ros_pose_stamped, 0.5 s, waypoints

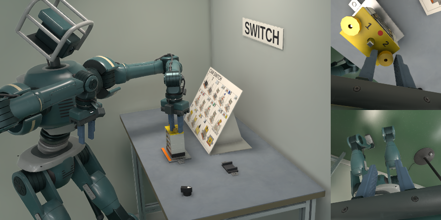R 276 -120 1023, -17 -1 -99, 0 -100 1, 33. L 390 256 932, 1 -1 -100, 100 -9 1, 31. Base. Camera 1269 -998 1586, -56 75 -35, 82 57 -7
right_pose: {position: {x: 0.2763, y: -0.1199, z: 1.0226}, orientation: {x: 0.996, y: 0.000, z: -0.085, w: 0.003}}
right_gripper: {position: 0.0334}
left_pose: {position: {x: 0.3896, y: 0.2557, z: 0.9319}, orientation: {x: 0.738, y: 0.675, z: 0.001, w: 0.005}}
left_gripper: {position: 0.0314}
base: {forward: 0.0000, left: 0.0000, turn_left: 0.000}

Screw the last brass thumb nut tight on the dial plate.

right_pose: {position: {x: 0.2764, y: -0.1199, z: 1.0226}, orientation: {x: 0.996, y: 0.000, z: -0.085, w: 0.003}}
left_pose: {position: {x: 0.3896, y: 0.2558, z: 0.9317}, orientation: {x: 0.280, y: 0.960, z: 0.000, w: 0.000}}
base: {forward: 0.0001, left: 0.0000, turn_left: 0.000}
